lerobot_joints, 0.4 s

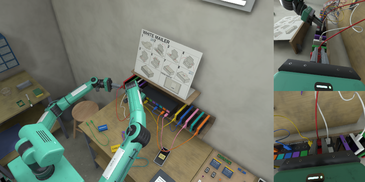R joints 114 -5 -116 53 -76 68 -124, 778 83 272, 45 0 -89, -1 100 0, 15. L joints 55 48 -39 74 139 -53 18, 761 303 273, 46 -89 1, 1 0 -100, 11. Torso joints 532. Base. Camera 72 -541 1256, 52 50 -69, 69 -73 -1
{"right_j1.pos": 113.8, "right_j2.pos": -5.4, "right_j3.pos": -115.6, "right_j4.pos": 52.7, "right_j5.pos": -76.3, "right_j6.pos": 68.1, "right_j7.pos": -124.3, "right_grip.pos": 13, "left_j1.pos": 55.4, "left_j2.pos": 48.0, "left_j3.pos": -38.5, "left_j4.pos": 73.5, "left_j5.pos": 139.4, "left_j6.pos": -52.6, "left_j7.pos": 17.9, "left_grip.pos": 10, "t1.pos": 532.0, "forward.pos": 0.0, "left.pos": 0.0, "turn_left.pos": 0.0}

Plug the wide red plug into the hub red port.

{"right_j1.pos": 113.5, "right_j2.pos": -5.4, "right_j3.pos": -115.8, "right_j4.pos": 52.4, "right_j5.pos": -76.9, "right_j6.pos": 67.1, "right_j7.pos": -124.3, "right_grip.pos": 0, "left_j1.pos": 55.8, "left_j2.pos": 47.3, "left_j3.pos": -38.6, "left_j4.pos": 72.0, "left_j5.pos": 139.3, "left_j6.pos": -53.3, "left_j7.pos": 17.4, "left_grip.pos": 0, "t1.pos": 532.0, "forward.pos": 0.3, "left.pos": 0.0, "turn_left.pos": 0.0}
